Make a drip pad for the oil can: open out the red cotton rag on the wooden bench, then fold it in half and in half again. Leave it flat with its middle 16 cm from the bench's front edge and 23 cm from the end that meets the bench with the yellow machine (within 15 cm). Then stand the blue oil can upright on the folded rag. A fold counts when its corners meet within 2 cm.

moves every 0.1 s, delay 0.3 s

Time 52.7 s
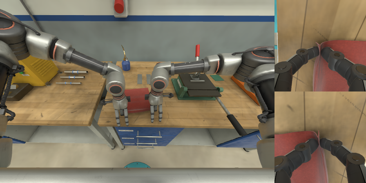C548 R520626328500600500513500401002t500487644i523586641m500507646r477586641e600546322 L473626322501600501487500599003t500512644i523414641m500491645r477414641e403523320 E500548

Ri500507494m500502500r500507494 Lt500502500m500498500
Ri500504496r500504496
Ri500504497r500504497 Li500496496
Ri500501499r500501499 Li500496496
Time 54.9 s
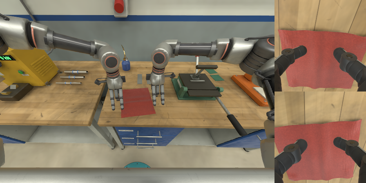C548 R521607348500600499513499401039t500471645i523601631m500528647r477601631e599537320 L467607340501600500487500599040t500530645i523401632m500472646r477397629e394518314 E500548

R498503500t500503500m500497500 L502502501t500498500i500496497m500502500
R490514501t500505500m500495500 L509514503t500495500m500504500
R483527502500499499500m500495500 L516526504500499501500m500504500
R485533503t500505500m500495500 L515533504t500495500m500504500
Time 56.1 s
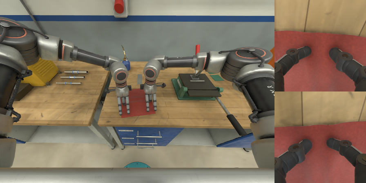C548 R514628349500600500514500401017t500480644i523600632m500515644r477600632e591548326 L473628343499600500486500599025t500522644i523399630m500479646r477401632e404529322 E500548

Rm500507503 Lt500495499i500506505m500507498r500505504
Rt500496502m500507503 Lt500497500i500506505m500502500r500506504
Ri500504497m500508503r500504497 Li500506505m500498502r500504503
Rt500495502m500509503 L500501500t500500501m500496502
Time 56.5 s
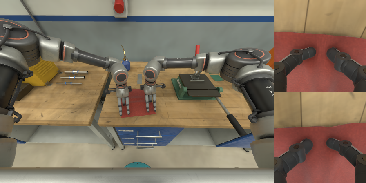C547 R514628349500600501514501401019t500480644i523600631m500517645r477600631e591549326 L473628343499600500486500599013t500518643i523401632m500488643r477403634e404530323 E500548

Ri500503498m500510503r500503498 Lt500501501i500501500r500502501
Rt500494501 Li500497497m500497501r500499499
Rm500511503 Lt500501501i500495496m500497502r500497498
Rt500500501i500499501m500503502r500499501 Lt500500501i500497498m500499501r500495497
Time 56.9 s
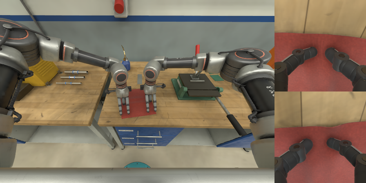C548 R514628349500600501514501401020t500479645i523603629m500518646r477603629e591549326 L473628343499600500486500599011t500516643i523407637m500488644r477407637e404530323 E500548

Rt500504500m500498501 Lt500496500i500501500m500505499r500498499
Rm500497501 Lt500492498i500504503m500511496
Rt500505500m500496501 Lt500489496i500507505m500515494r500503502
Rt500505500m500496501 Lt500490496i500507504r500504503
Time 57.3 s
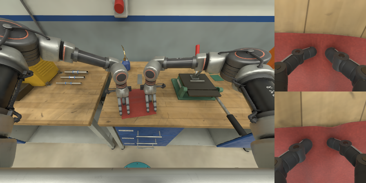C548 R514628349500600501514501401020t500479645i523602630m500517646r477602630e591549326 L473628343499600500486500599012t500516644i523403634m500487645r477404635e404529323 E500548

Rm500497501 Lt500492497i500507504m500508497r500504503
Rt500505500m500496501 Li500507504r500505503
Rt500505500m500496501 Lt500504503i500485489m500492505r500490491
Rt500505500m500496500 Lt500501503m500496505
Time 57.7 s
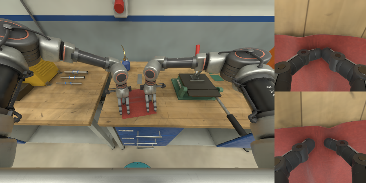C548 R514628349500600500514500401011t500484645i523602629m500512646r477602629e591549326 L473629343499600500486500599000t500510642i523411639m500496642r477407637e404530323 E500548

Rt500506500m500501500 Lm500497504
Rt500504498m500496498 Lt500499502m500501502
Rt500508496i500498502m500488495r500498502 Lt500497501m500502501
Rt500511495i500495505m500482492r500495505 Lt500496501m500503501
